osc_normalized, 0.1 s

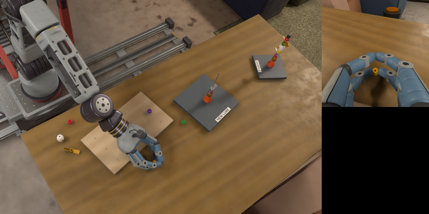R 953 132 28, 76 36 -54, 42 -91 -1, 0, tips 18 -6 146, 18 7 146, -18 13 147, -18 -14 147. Camera 1207 -160 1011, -35 37 -86, 58 81 11

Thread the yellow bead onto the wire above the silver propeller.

[-0.001, 0.000, 0.045, 0.000, 0.000, 0.000, 1.00, 0.000, 0.000, 0.000, 0.000, 0.000, 0.000, 0.000, 0.000, 0.000, 0.000, 0.000, 0.000]
